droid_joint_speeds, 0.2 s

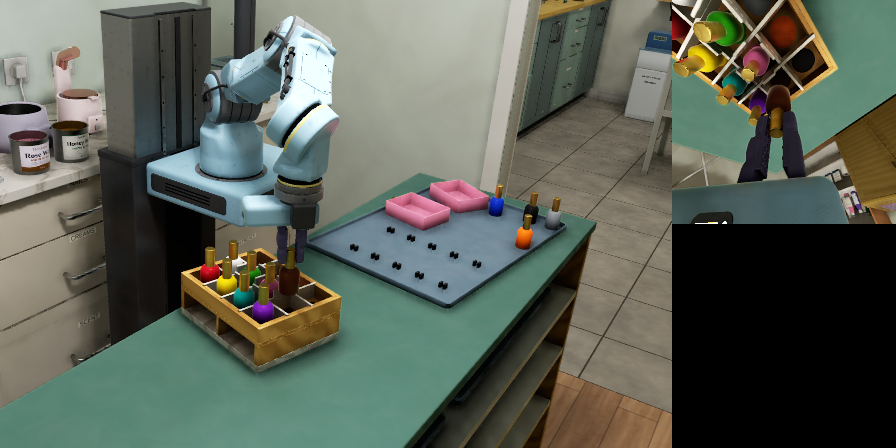R joints 29 60 -36 49 3 93 -41, 565 -458 1041, 0 0 -100, 68 73 0, 14. Torso joints 580. Base. Camera 1105 -1252 1524, -47 78 -41, 84 54 7

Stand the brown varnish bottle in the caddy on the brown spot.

[-0.05, 0.01, 0.04, 0.27, 0.20, -0.40, 0.09, 1.00, 0.000, 0.000, 0.000, 0.00]
